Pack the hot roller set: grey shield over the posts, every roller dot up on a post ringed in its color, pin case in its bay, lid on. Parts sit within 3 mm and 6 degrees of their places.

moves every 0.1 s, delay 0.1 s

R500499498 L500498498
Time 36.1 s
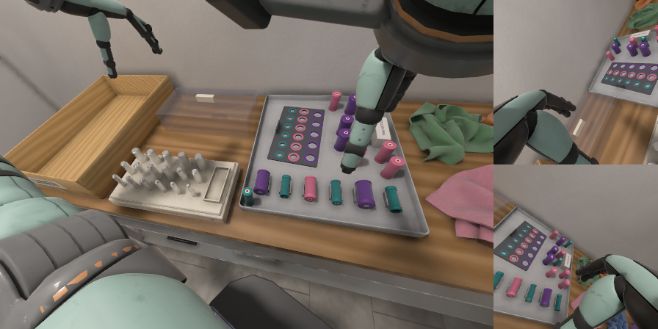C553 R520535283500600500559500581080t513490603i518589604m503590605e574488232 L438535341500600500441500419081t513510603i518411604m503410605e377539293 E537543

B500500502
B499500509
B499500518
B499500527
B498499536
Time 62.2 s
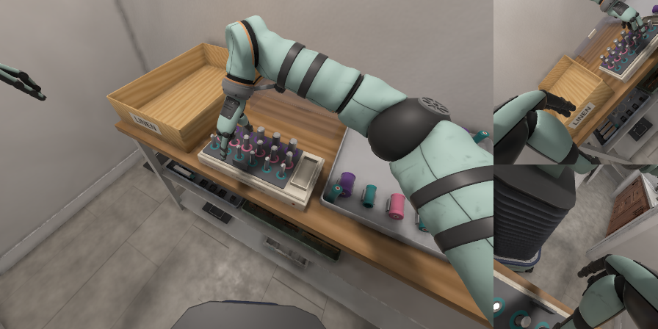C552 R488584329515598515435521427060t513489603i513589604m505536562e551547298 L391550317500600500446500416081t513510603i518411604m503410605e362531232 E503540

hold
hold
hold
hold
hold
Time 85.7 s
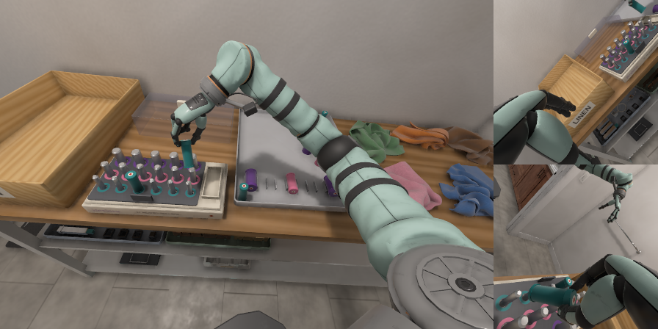C547 R463577332475597501421480442011t513523604i513555605m505538552e549571323 L360552254500600500494500400081t513510603i518411604m503410605e376533165 E473537

R469499490513492508500
R469499489513492509500
R469499489514492509500
R469499490514492508500
R469500490514492508500
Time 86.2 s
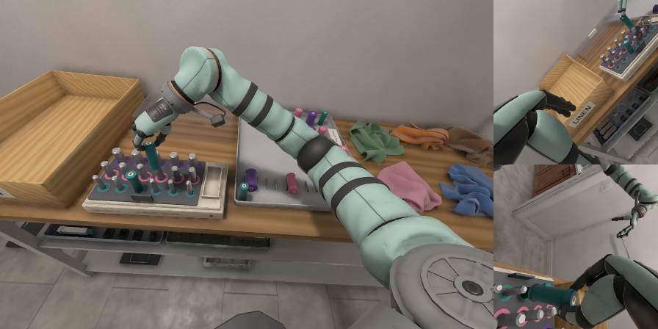C547 R444577327459589520434486426011t513523604i513555605m505538552e537571323 L360552254500600500494500400081t513510603i518411604m503410605e376533165 E473537

R469499490514492509500
R470499490513492508500
R471499490512492507500
R477502492510494506500
R486506495506497504500
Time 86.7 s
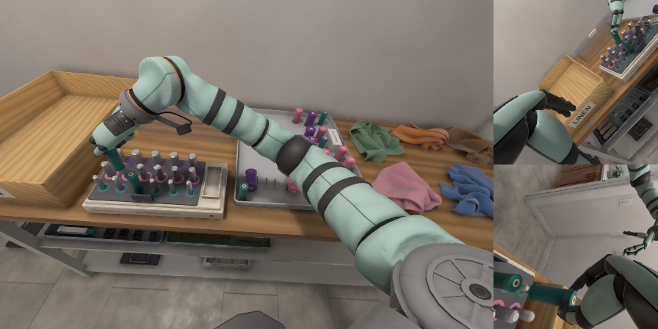C547 R426577322444576532448498415011t513523604i513555605m505538552e526571320 L360552254500600500494500400081t513510603i518411604m503410605e376533165 E473537

R493505497503499502500t501508498i501492498
Rt501505499i500495499
R502499500500500501500t501504499i500496499m500499502
R502499500
Rt500504499m500499503
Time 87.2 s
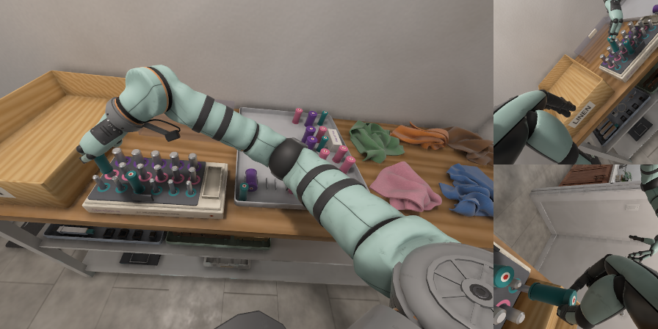C547 R422579321441573534450500414011t514523604i513556605m506538553e525573319 L360552254500600500494500400081t513510603i518411604m503410605e376533165 E473537

R502501500499500499500
R502505501497500496500
R502508501496500495500
R502510501496500496500
R502511500e496507496
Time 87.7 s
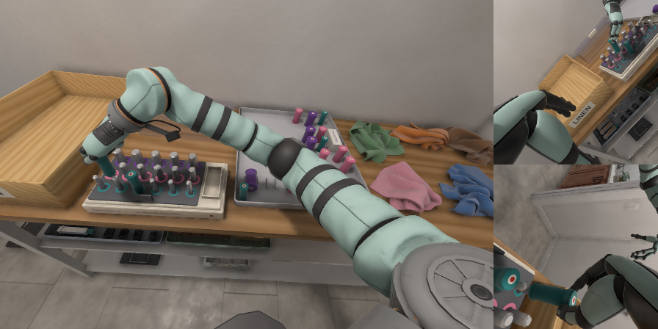C547 R423582322445577531450499414011t514523604i513556605m506537556e524572319 L360552254500600500494500400081t513510603i518411604m503410605e376533165 E473537

R502511499499500499500
R501514499
R501520500
R502521499
R502518499
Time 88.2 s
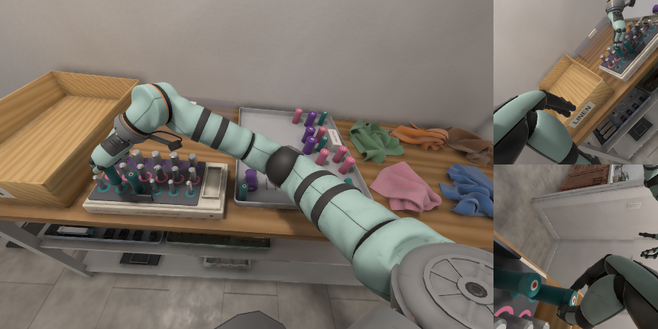C547 R423592322446579529450498414011t514523604i513556605m506537556e524579317 L360552254500600500494500400081t513510603i518411604m503410605e376533165 E473537

R501512499
hold
hold
R502498500
hold
hold
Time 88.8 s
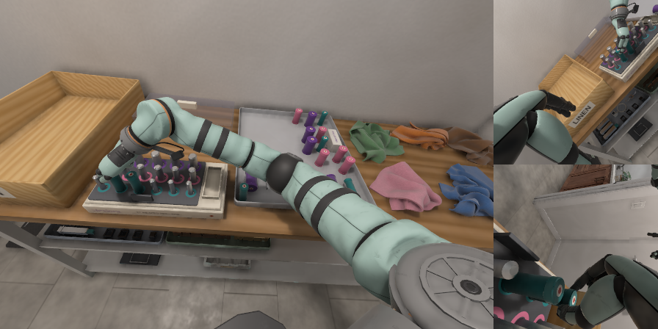C547 R423597322446579529450498414011t514523604i513556605m506537556e525580316 L360552254500600500494500400081t513510603i518411604m503410605e376533165 E473537

Rt499504499
hold
R502498500
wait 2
R502499500t500502500i501497500
Rt500499500i500499500
Ri500501500
R502497499t500498500i500501500
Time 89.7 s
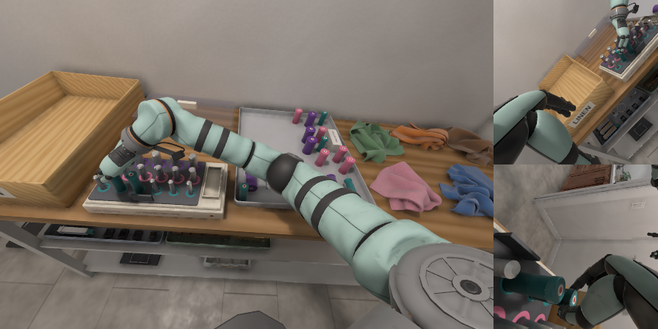C547 R423597322446579529450498414012t513522604i513557605m506537556e525581316 L360552254500600500494500400081t513510603i518411604m503410605e376533165 E473537

R504491498t500497500i500502500
R506483497t500497500i500502500
R510477498t500493500i500507499m500500502
R515476500500501500500t500493501i500506500m500500504
R527483506500505500500i500505500m500500505
